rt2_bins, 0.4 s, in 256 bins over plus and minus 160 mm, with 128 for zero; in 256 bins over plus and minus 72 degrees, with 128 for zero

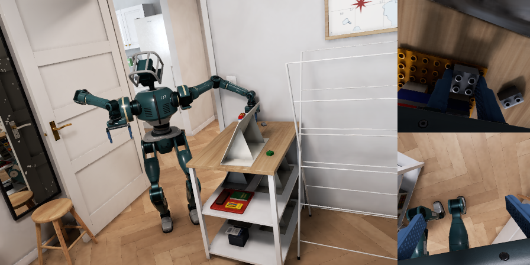R 409 -255 997, 0 0 -100, 0 -100 0, 110. L 53 719 793, 0 -1 -100, 57 82 -1, 30. Base. Camera 2139 -44 1531, -93 14 -33, 20 96 -17

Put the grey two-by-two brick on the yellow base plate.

0 128 128 128 128 128 128 0 128 128 125 129 127 127 255 128 128 128
